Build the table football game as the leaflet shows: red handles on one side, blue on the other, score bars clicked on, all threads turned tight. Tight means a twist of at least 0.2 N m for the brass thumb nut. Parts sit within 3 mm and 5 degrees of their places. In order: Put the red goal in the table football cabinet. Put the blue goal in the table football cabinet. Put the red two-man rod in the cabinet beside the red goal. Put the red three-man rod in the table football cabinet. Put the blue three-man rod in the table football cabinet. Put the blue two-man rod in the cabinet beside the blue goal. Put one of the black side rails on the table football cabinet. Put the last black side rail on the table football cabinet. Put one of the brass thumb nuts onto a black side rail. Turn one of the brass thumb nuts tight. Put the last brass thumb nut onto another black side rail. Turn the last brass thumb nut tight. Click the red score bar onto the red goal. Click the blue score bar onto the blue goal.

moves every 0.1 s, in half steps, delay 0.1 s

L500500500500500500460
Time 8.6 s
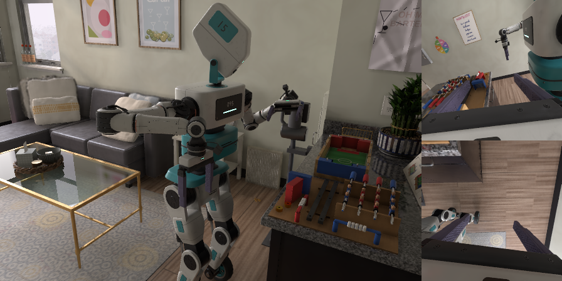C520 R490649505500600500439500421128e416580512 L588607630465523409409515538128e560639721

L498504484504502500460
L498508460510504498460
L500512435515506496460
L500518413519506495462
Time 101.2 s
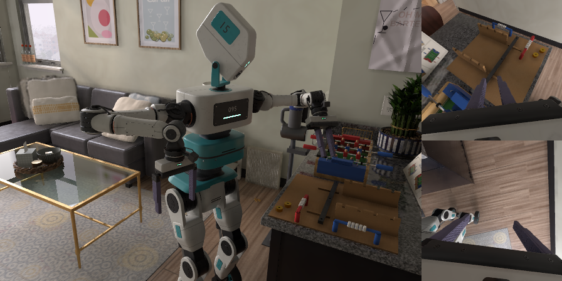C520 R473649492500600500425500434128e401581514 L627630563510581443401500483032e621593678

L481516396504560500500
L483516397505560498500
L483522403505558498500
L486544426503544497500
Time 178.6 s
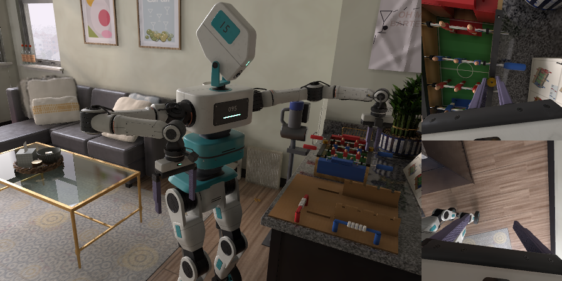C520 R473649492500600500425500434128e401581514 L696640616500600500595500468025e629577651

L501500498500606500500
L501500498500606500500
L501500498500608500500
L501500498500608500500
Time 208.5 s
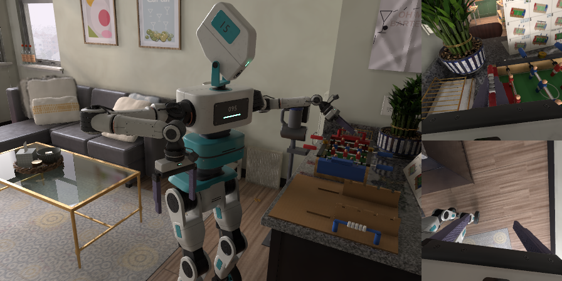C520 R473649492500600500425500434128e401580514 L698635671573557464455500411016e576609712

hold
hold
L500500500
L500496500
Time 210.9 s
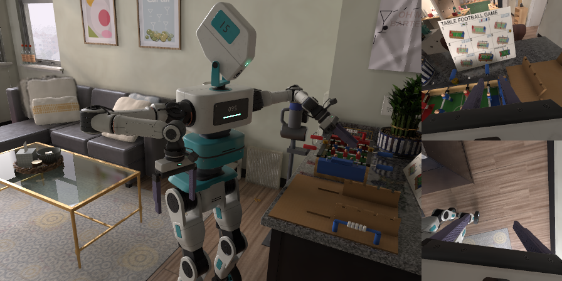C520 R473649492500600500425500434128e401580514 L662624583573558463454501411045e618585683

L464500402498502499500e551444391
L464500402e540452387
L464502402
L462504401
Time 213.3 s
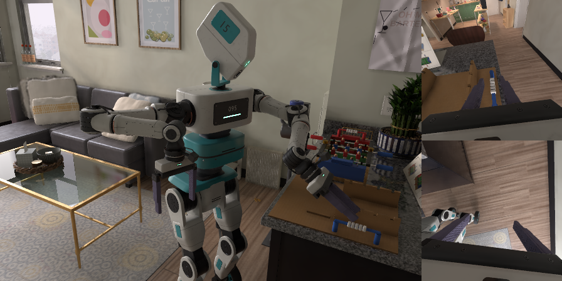C520 R473649492500600500425500434128e401580514 L622644476572557461452500412045e592589573

hold
hold
hold
hold
L511520496
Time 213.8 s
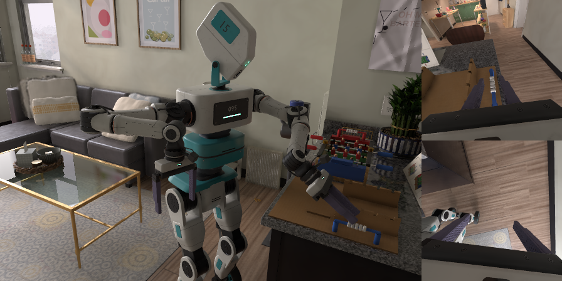C520 R473649492500600500425500434128e401580514 L622646476572557460452500412045e592590573

L519542491500502500500
L517546490
L512534492
L504518495
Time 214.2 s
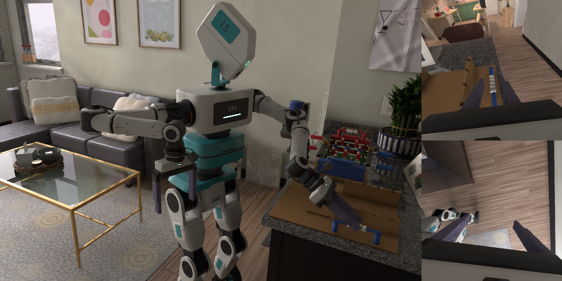C520 R473649492500600500425500434128e401580514 L626654474572557460451500413045e589596572

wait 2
L502500501500500500460
L502500501500500500460
L500500500500500500460
hold
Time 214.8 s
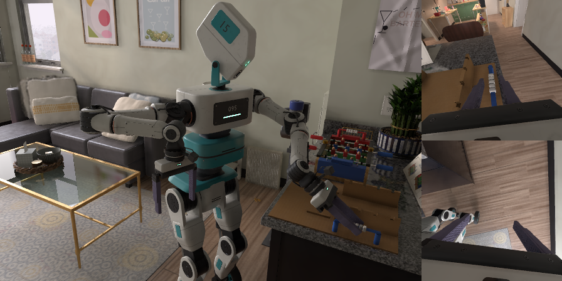C520 R473649492500600500425500434128e401580514 L626655474572557460451500413045e589596572

hold
L500500500500500500477
hold
hold
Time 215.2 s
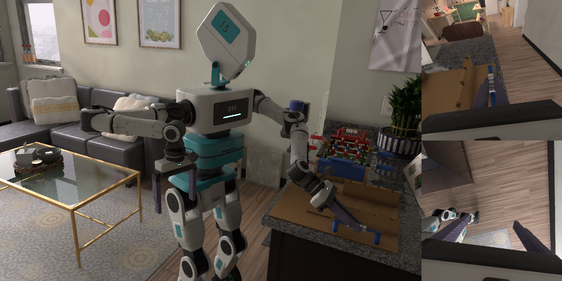C520 R473649492500600500425500434128e401580514 L626655474572557460451500413016e589596572

L500496500
L500474500
L500446500
L500420500e512446503
L500402500
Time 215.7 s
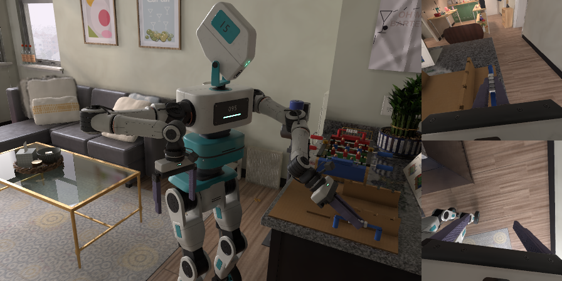C520 R473649492500600500425500434128e401580514 L626649474572557460451500413016e591593573

L501396503
L503400508
L509420534
L519444567500498500500
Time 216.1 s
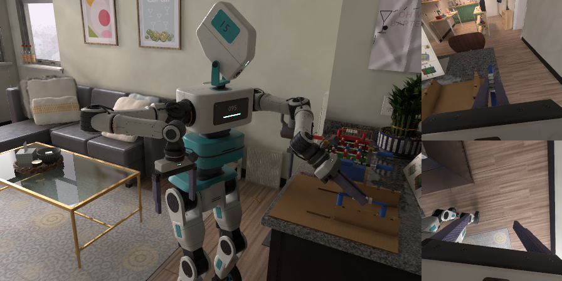C520 R473649492500600500425500434128e401580514 L626625475572557460451500413016e596576577

L526468587
L527484599
L528492601
L528496601502496501500
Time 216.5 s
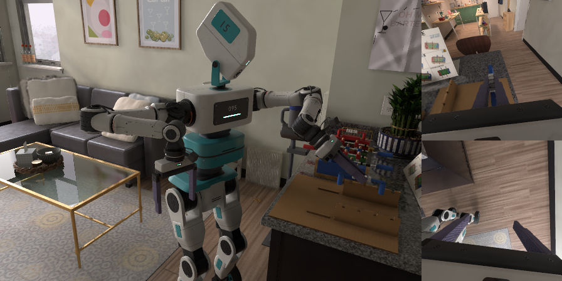C520 R473649492500600500425500434128e401580514 L631618495572556459451500413016e613570594

L528498601
L528500603
L530498604e539486593
L530500602502496501500
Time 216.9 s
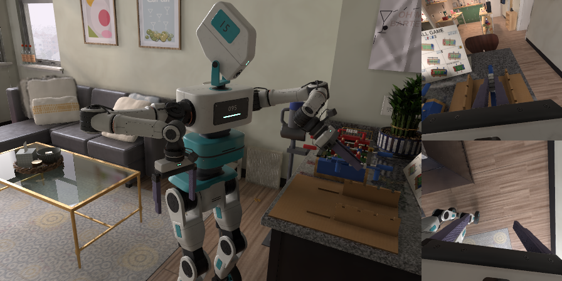C520 R473649492500600500425500434128e401580514 L637617518572557460452500412016e623567614

L528502601
L528502601
L528502603
L528504603
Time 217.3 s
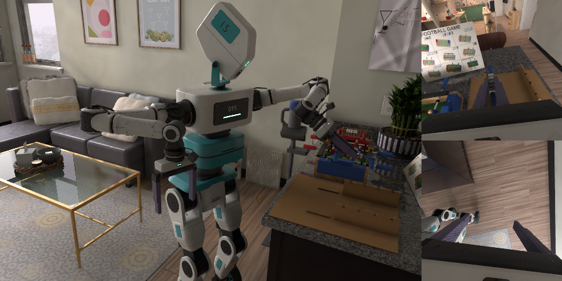C520 R473649492500600500425500434128e401580514 L644616540573557461453500412016e628569636

L528504601500498500500e500518611
L528506601e490522611
L528506601502496501500
L525510600
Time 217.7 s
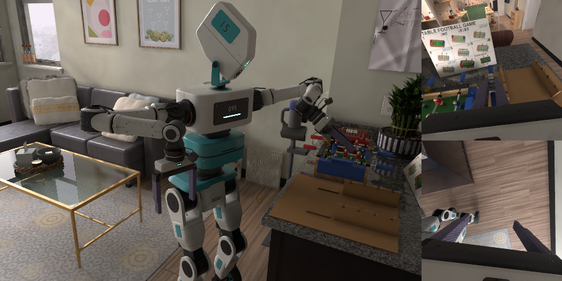C520 R473649492500600500425500434128e401580514 L650617563573557462453500411016e627575662

L519522588
L509536571
L501542544
L496540515
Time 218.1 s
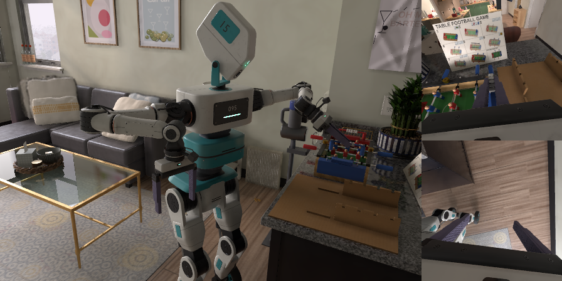C520 R473649492500600500425500434128e401580514 L653622580573557463454500411016e621582678

L497530503
L498518499
hold
hold
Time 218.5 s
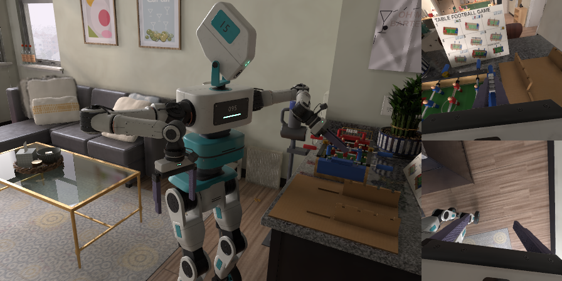C520 R473649492500600500425500434128e401580514 L652628582573557463455500411016e620585680

hold
L500508500
L499516502503500499500
L499518502
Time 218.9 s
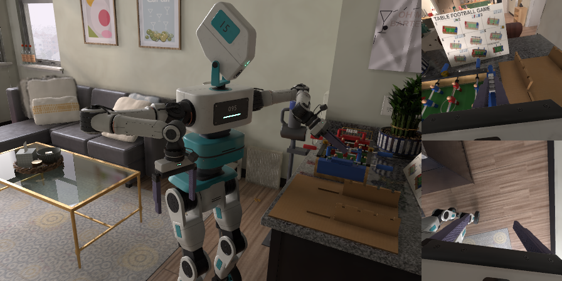C520 R473649492500600500425500434128e401580514 L652630582573557463455501411016e620585680

L500518500500500500500
L500516500
L500516500
L500514500
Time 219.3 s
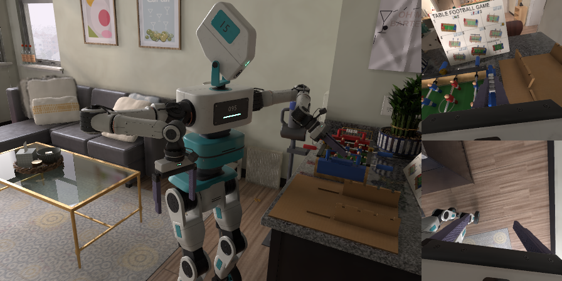C520 R473649492500600500425500434128e401580514 L652634582573557463455501411016e620585679

L500510500
L500504500
hold
hold
L500508500
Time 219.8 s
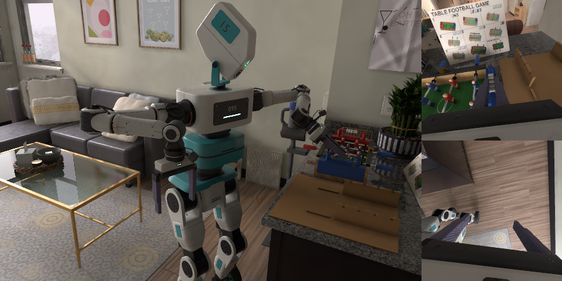C520 R473649492500600500425500434128e401580514 L652635582573557463454501411016e621586679

L500514500501500503500
L500522500
L500526500502500505500
L500528500
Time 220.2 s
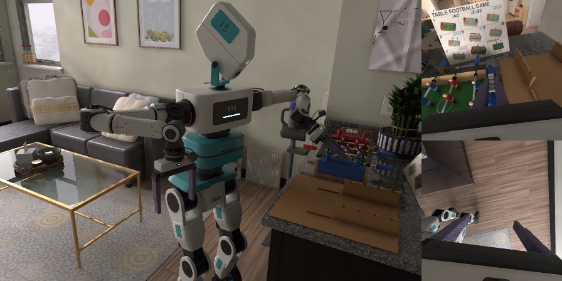C520 R473649492500600500425500434128e401580514 L652635582574557463455501411016e621586679

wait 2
L500516500
L500508500503500503500
L500502500502500501500
L500500500
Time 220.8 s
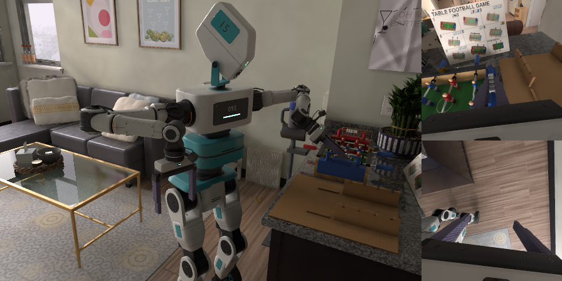C520 R473649492500600500425500434128e401580514 L652635582574557463455501411016e621586679

L500498500
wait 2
L500500500
L500500500502500501519
hold
L500502500
hold
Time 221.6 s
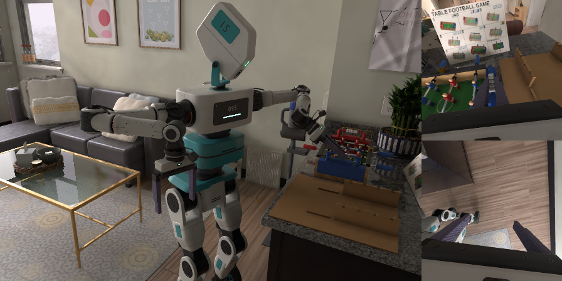C520 R473649492500600500425500434128e401580514 L652635582574557463455501411017e621586679

L500498500
L500480500
L503458497
L509440489
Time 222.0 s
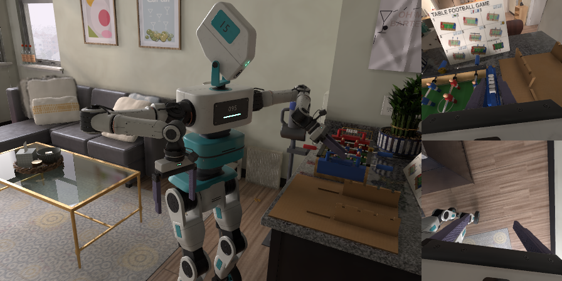C520 R473649492500600500425500434128e401580514 L652632582573557464455501411035e621585679

L517428481e506474487
L516424478e508472486
L510426481e508474482
L506442485e506478485
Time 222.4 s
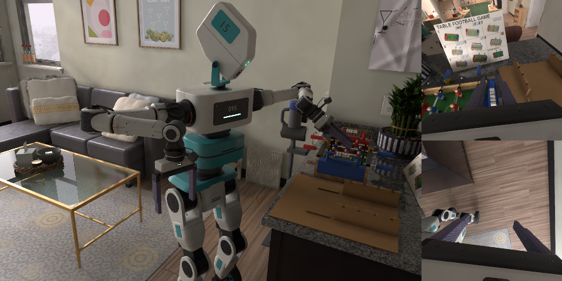C520 R473649492500600500425500434128e401580514 L655616578573557463455501411035e622579675

L504460491e504484491
L502480494e502492494
Le501498498
hold
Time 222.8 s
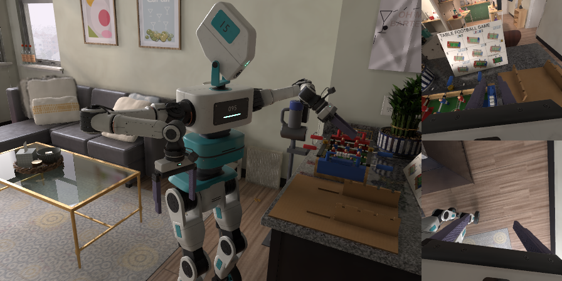C520 R473649492500600500425500434128e401580514 L656609576573557464455501411035e622577674

L500500500
hold
hold
hold
